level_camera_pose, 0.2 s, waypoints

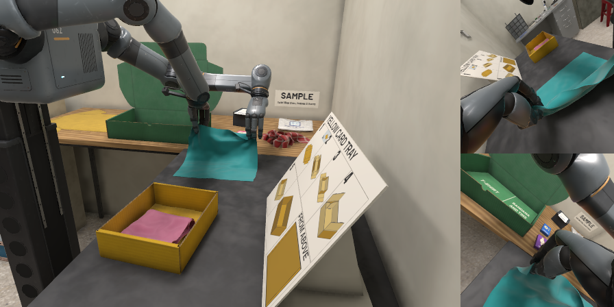R -121 328 1122, 1 100 0, 20 0 98, 0, tips 17 38 125, 24 51 125, 6 50 126, -13 47 121. L 81 335 1072, 1 100 0, 19 0 98, 0, tips 17 -42 122, 24 -57 124, 6 -55 123, -13 -52 121. Base. Camera 444, 0 35 93, 100 -1 0
R470582531501600500520500598000t500500500i500500500m500500500r500500500 L520584518501600500519500598000t500500500i500500500m500500500r500500500 B500500500

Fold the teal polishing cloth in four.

R470582532501600500520500598000t502523491i499486494m500492496 Lt502487495i499510497m500502499
